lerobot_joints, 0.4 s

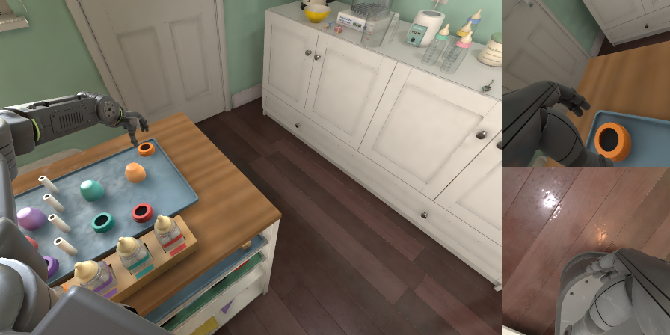R joints 0 26 -72 34 -27 12 -129, 181 -241 402, 47 68 -56, -40 -40 -83, 81, tips 13 -10 103, 18 89 104, 3 90 105, -11 90 102, -24 88 86. L joints 80 69 -106 57 96 -30 9, 556 595 838, 0 -1 -100, -95 -32 0, 64, tips 13 -1 105, 20 -78 106, 5 -77 105, -8 -33 56, -18 -32 50. Torso joints 698. Base. Head 22 48. Camera 126 31 1367, 62 25 -74, 38 -93 0
{"right_j1.pos": 0.4, "right_j2.pos": 26.2, "right_j3.pos": -72.0, "right_j4.pos": 34.2, "right_j5.pos": -26.9, "right_j6.pos": 11.7, "right_j7.pos": -128.9, "right_grip.pos": 100, "right_thumb_x.pos": 12.6, "right_thumb_y.pos": -10.4, "right_thumb_z.pos": 103.3, "right_index_x.pos": 17.7, "right_index_y.pos": 89.0, "right_index_z.pos": 104.3, "right_middle_x.pos": 3.3, "right_middle_y.pos": 89.6, "right_middle_z.pos": 105.3, "right_ring_x.pos": -10.5, "right_ring_y.pos": 89.9, "right_ring_z.pos": 102.2, "right_little_x.pos": -23.7, "right_little_y.pos": 87.9, "right_little_z.pos": 85.7, "left_j1.pos": 80.1, "left_j2.pos": 69.0, "left_j3.pos": -106.4, "left_j4.pos": 57.5, "left_j5.pos": 96.3, "left_j6.pos": -29.8, "left_j7.pos": 8.8, "left_grip.pos": 79, "left_thumb_x.pos": 13.0, "left_thumb_y.pos": -0.9, "left_thumb_z.pos": 104.6, "left_index_x.pos": 19.6, "left_index_y.pos": -77.7, "left_index_z.pos": 105.7, "left_middle_x.pos": 5.2, "left_middle_y.pos": -77.2, "left_middle_z.pos": 105.0, "left_ring_x.pos": -8.3, "left_ring_y.pos": -33.5, "left_ring_z.pos": 55.8, "left_little_x.pos": -18.2, "left_little_y.pos": -32.5, "left_little_z.pos": 49.6, "t1.pos": 698.1, "forward.pos": 0.0, "left.pos": 0.0, "turn_left.pos": 0.0, "pan.pos": 22.1, "tilt.pos": 48.0}

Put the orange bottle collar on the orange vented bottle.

{"right_j1.pos": 0.4, "right_j2.pos": 26.3, "right_j3.pos": -72.0, "right_j4.pos": 34.2, "right_j5.pos": -26.9, "right_j6.pos": 11.7, "right_j7.pos": -129.0, "right_grip.pos": 100, "right_thumb_x.pos": 12.5, "right_thumb_y.pos": -10.3, "right_thumb_z.pos": 103.3, "right_index_x.pos": 17.8, "right_index_y.pos": 89.0, "right_index_z.pos": 104.3, "right_middle_x.pos": 3.3, "right_middle_y.pos": 89.6, "right_middle_z.pos": 105.3, "right_ring_x.pos": -10.6, "right_ring_y.pos": 89.9, "right_ring_z.pos": 102.2, "right_little_x.pos": -23.7, "right_little_y.pos": 87.8, "right_little_z.pos": 85.8, "left_j1.pos": 79.6, "left_j2.pos": 67.9, "left_j3.pos": -107.0, "left_j4.pos": 56.1, "left_j5.pos": 94.9, "left_j6.pos": -29.0, "left_j7.pos": 11.4, "left_grip.pos": 80, "left_thumb_x.pos": 13.0, "left_thumb_y.pos": -1.0, "left_thumb_z.pos": 104.7, "left_index_x.pos": 19.6, "left_index_y.pos": -77.9, "left_index_z.pos": 105.7, "left_middle_x.pos": 5.2, "left_middle_y.pos": -77.2, "left_middle_z.pos": 104.9, "left_ring_x.pos": -8.3, "left_ring_y.pos": -33.9, "left_ring_z.pos": 55.4, "left_little_x.pos": -18.1, "left_little_y.pos": -32.4, "left_little_z.pos": 49.6, "t1.pos": 698.1, "forward.pos": 0.0, "left.pos": 0.0, "turn_left.pos": 0.0, "pan.pos": 22.2, "tilt.pos": 48.0}
